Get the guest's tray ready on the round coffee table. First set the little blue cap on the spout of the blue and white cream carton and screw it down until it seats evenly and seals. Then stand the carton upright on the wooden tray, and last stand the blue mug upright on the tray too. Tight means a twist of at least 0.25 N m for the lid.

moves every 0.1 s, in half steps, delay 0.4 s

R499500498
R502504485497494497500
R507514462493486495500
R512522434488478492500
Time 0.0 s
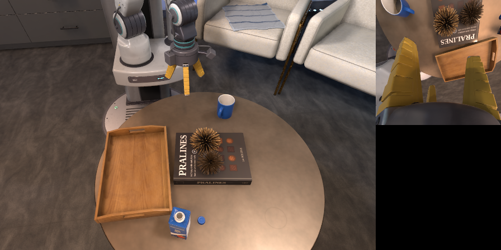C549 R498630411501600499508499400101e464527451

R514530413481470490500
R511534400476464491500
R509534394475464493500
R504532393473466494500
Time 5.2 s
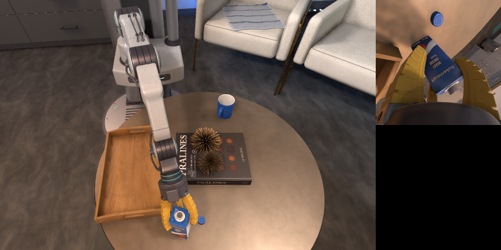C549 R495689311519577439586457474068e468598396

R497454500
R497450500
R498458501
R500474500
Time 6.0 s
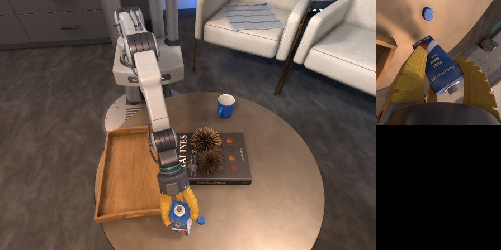C549 R495679312520577439586457473067e468589397

R549474510499492498500
R578466522500488500500
R597468535500484500500
R606476548500480500500
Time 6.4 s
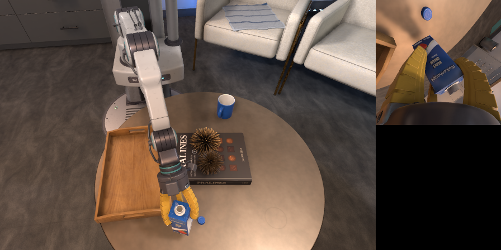C549 R496678311520577439586457474067e468589397

R607484558500480500500
R605488565499480498500
R600490572499480498500
R595494579500480500500
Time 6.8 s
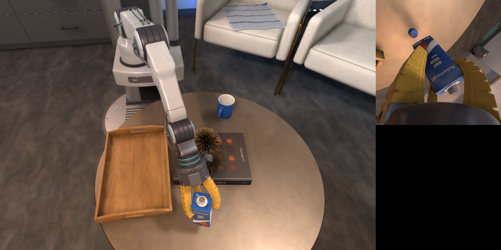C549 R514672317526577441588457483067e475586401

R594492580500480500500
R588492585500480500500
R580494592500480500500
R574494597500480500500
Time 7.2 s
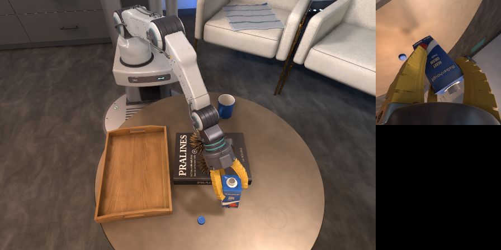C549 R536670331535576446590456497067e485583407

R568496602500480500500
R561496606500480500500
R554496610500480500500
R543496616500480500500
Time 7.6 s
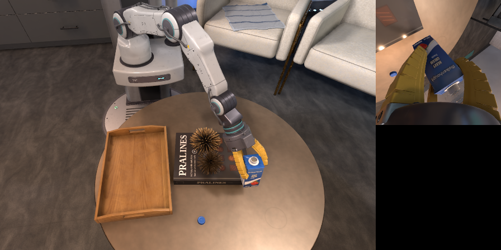C549 R555669350543576452589457511067e495579415

R535496619500480500500
R527498619500480500500
R520500620500480500500
R514500623500480500500
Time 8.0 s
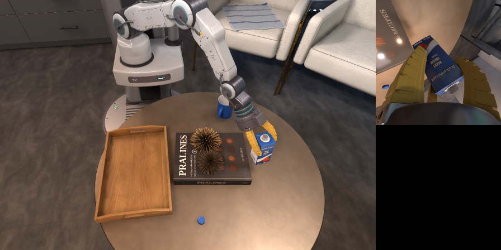C549 R568669373550576459587457524067e502574425

R506502622500480500500
R497518615500480500500
R489536600501484502500
R490560562501490502500
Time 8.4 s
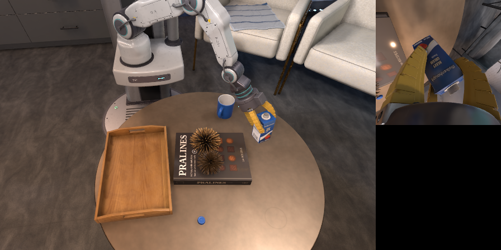C549 R573669396555576466583457536067e507568437

R495572525
R498566507
R498546501
R499528498
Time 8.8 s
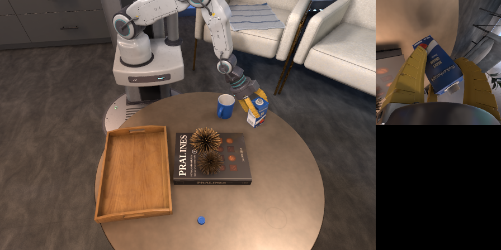C549 R573675422559577475576457548067e511566447

R499518498500500500527
hold
hold
hold
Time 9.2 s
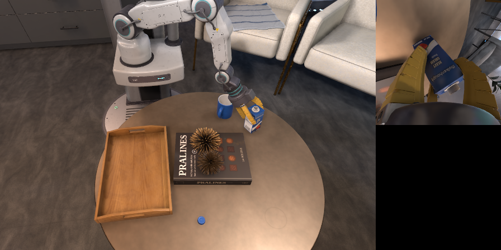C549 R572688424559577476576457548066e516577446

hold
hold
hold
hold
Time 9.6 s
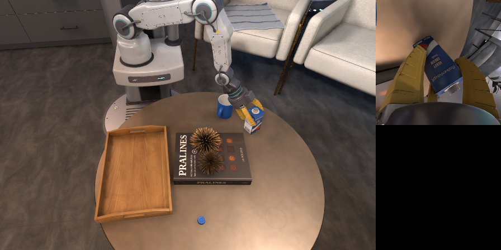C549 R572689423559577476576457548070e517579446

hold
hold
R493474501
R487444503
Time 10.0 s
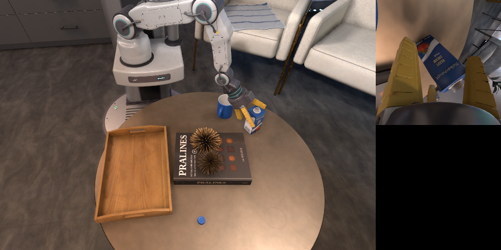C549 R572690423559577476576457548101e517579446

R480414501497498500500
R476398494494494502500
R475396474482484507500
R475410453472474514494
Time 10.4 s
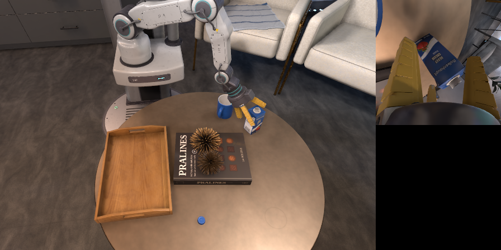C549 R572686424559577476576457548101e516577446

R475440426463466519500
R477468406456460523490
R476484396454456527500
R473490396454456527490
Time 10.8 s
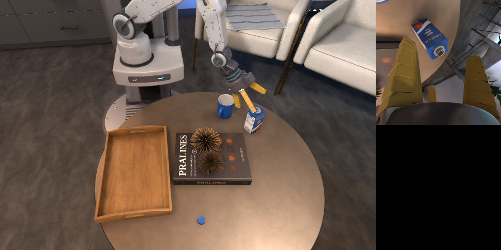C549 R567665421559576473573464559101e507559448

R466496394456456528500
R462500395455456531495
R457502396458456534500
R453504398458456534494
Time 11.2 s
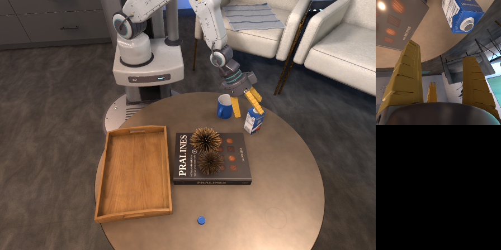C549 R562658401554577466554500584090e500554442

R450508400461456534500
R447512403462456536494
R444514405463456537500
R440518409465456539495
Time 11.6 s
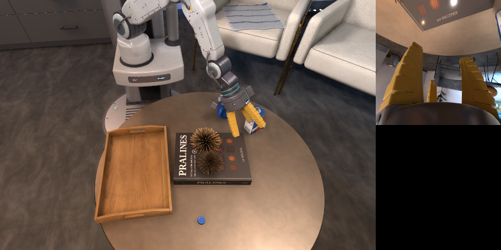C549 R554658379548577458519538591081e496557432

R439524412466454540500
R438528416467454542494
R436530421467454542500
R433532423470454542494
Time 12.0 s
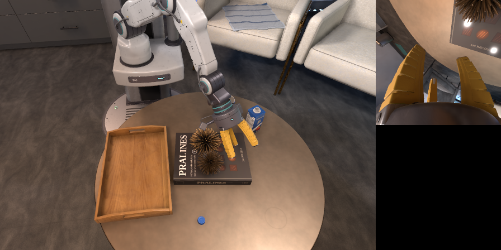C549 R543661359542577451477561576072e491562422

R430538423472456543500
R429544424474456544495
R430554426476458542500
R435562429479462540500
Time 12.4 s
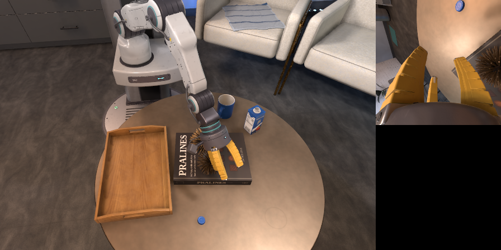C549 R531668342535577446435561545064e485570413

R456568443485476526500
R476568460494490511500
R489554475497496505500
R492532485
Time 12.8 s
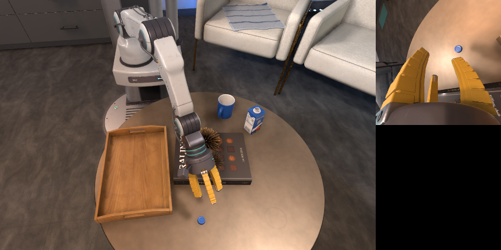C549 R516679326528577443409541510057e479582404

R496512493
hold
hold
hold
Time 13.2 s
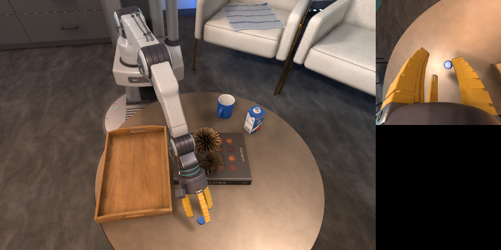C549 R512692318526577441405532500057e476599399

R497502500500500500494
R499506498
R500508497
R500508497
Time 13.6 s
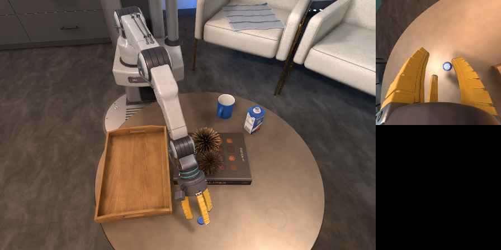C549 R511693317525577441405532500057e476602399

R499508496
R499508496499502498500
R499510496
R499508496
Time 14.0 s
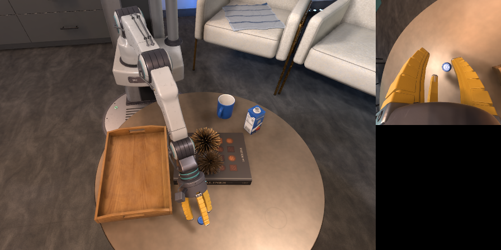C549 R511694317525577441405532500053e476604399

R497508497
R499508498
R500510497
R499508496
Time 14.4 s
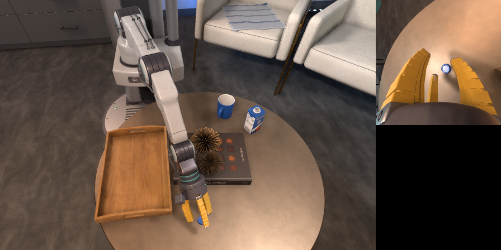C549 R511696316525576441405532501052e476607399

R499508498
R499506498
R500506500
R500506500
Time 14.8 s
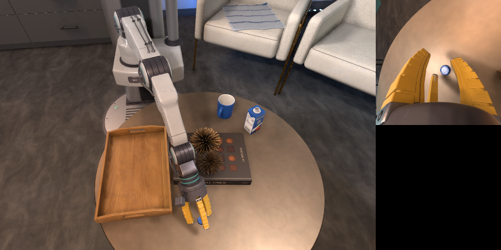C549 R512699315525576441405532501052e475610399

R498506501
R498504501
R497504500
R499506498
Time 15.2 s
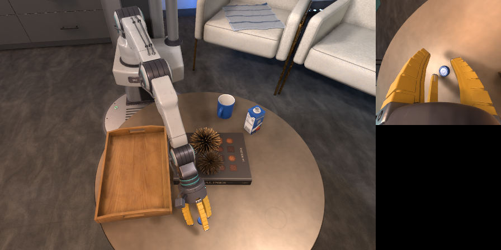C549 R511700315525576441405532501052e475612399

R500506500
R500506500
R498506501
R498506501
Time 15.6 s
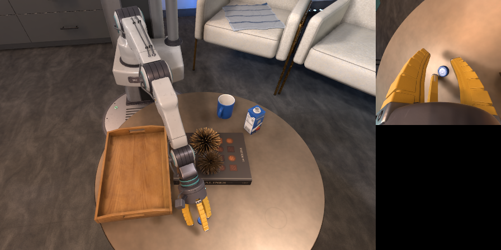C549 R511702315525576441405532501052e475614399

R498508501
R498510501
R498500501
hold
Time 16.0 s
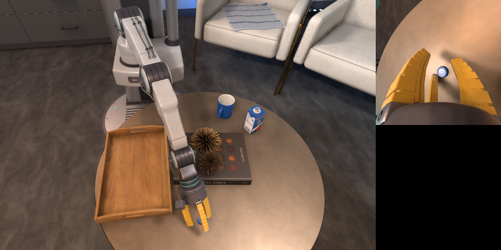C549 R512703314525576440405532501052e475616399

hold
hold
hold
hold
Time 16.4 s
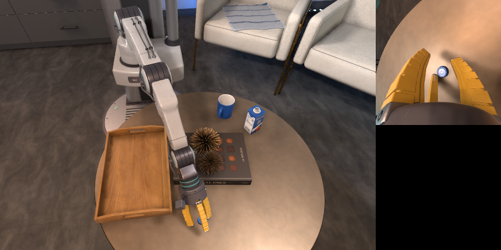C549 R512703314525577441405532501052e475616399

R497504500500500500460
R497506500500500500460
R497508500500500500490
R497508500500500500490
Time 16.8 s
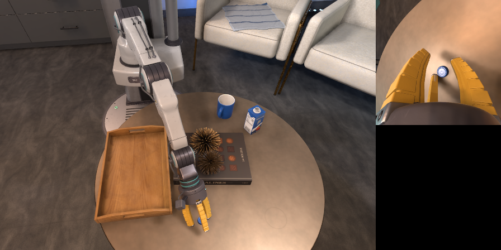C549 R512703314525576441405532501052e475616399

R496506501500500500490
R497504500500500500460
hold
R497504500
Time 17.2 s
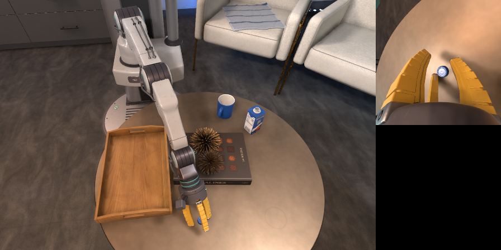C549 R512703315525576441405532501046e475616399

hold
hold
hold
hold
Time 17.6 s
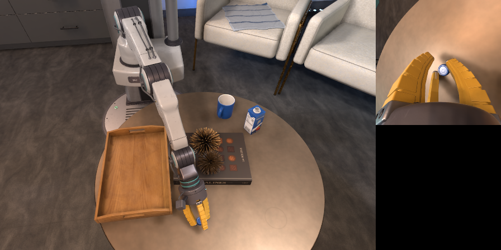C549 R512704315525577441405532501031e475617399

hold
R497486500
R497466500
R497450497
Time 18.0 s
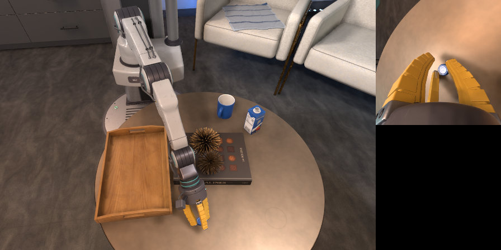C549 R512703315525576441405532501029e475616399

R499454498
R499472498
hold
hold
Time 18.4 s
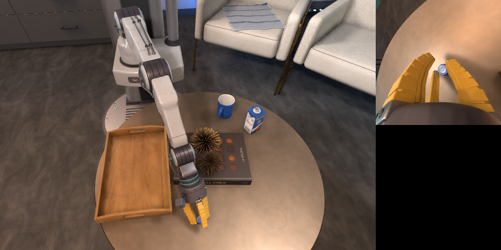C549 R511699315525576441405532501028e475612399

R489472502500502500500
R474448507500504500500
R442444519500508500500
R411460532500512500500
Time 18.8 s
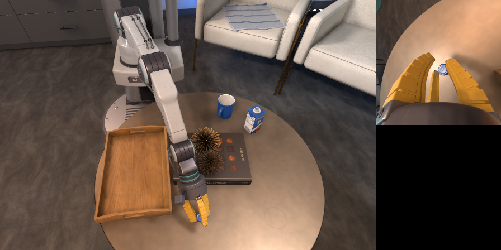C549 R511694314525577441405532501028e475606399

R395474544500514500500
R390488551501516502500
R390498559502516499500
R391504563500516500500
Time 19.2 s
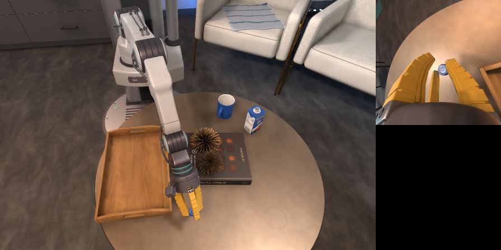C549 R502685317523576439405532505028e473594398

R399514570500516500500
R410528573501514502500
R434550558501510502500
R461568537500506500500
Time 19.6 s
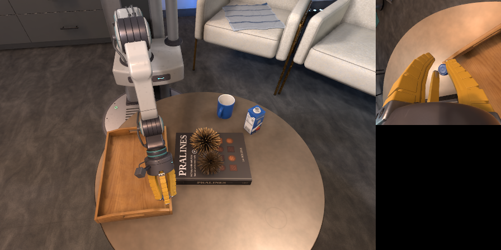C549 R480683330516576437407533516028e463579399

R480566517500504500500
R491550505
R497532500
R500520500500500500531
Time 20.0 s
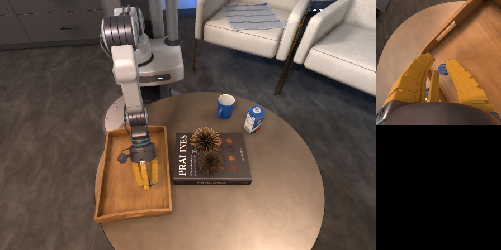C549 R465688342511576436408532523028e455578398

hold
R500502500
hold
hold
